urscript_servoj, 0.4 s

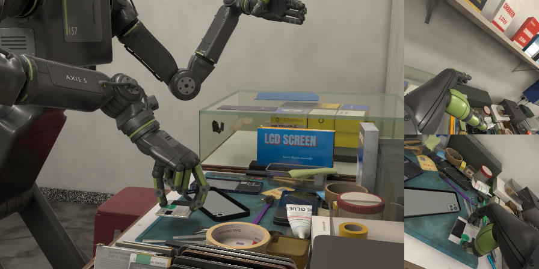R joints 48 59 -85 122 17 -65 80, 410 -211 54, 0 0 -100, 100 1 0, 44, tips 14 16 124, 23 73 125, 7 77 126, -10 43 56, -22 42 51. L joints 35 19 23 111 65 -89 48, 519 241 418, 22 -92 -32, -97 -21 -8, 96, tips 15 12 123, 21 -106 124, 4 -106 125, -13 -107 122, -28 -104 102. Torso joints 450. Base. Camera 690 -953 349, -29 93 -21, 95 30 -1
servoj([0.8434, 1.0216, -1.4761, 2.1366, 0.3001, -1.1416, 1.3876]) # right
rq_move(139) # right
set_thumb([0.014, 0.016, 0.124]) # right
set_index([0.023, 0.073, 0.125]) # right
set_middle([0.007, 0.077, 0.126]) # right
set_ring([-0.010, 0.043, 0.056]) # right
set_little([-0.022, 0.042, 0.051]) # right
servoj([0.6168, 0.3242, 0.3967, 1.9363, 1.1342, -1.5546, 0.8336]) # left
rq_move(0) # left
set_thumb([0.015, 0.012, 0.123]) # left
set_index([0.021, -0.106, 0.124]) # left
set_middle([0.004, -0.106, 0.125]) # left
set_ring([-0.013, -0.107, 0.122]) # left
set_little([-0.028, -0.104, 0.102]) # left
set_torso([0.450])
set_base([0.000, 0.000, 0.0000])

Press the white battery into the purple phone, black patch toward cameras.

servoj([0.8154, 0.8939, -1.4468, 2.1258, 0.2574, -1.3457, 1.5291]) # right
rq_move(178) # right
set_thumb([0.016, 0.038, 0.120]) # right
set_index([0.022, 0.063, 0.123]) # right
set_middle([0.006, 0.065, 0.122]) # right
set_base([0.000, 0.000, -0.0001])
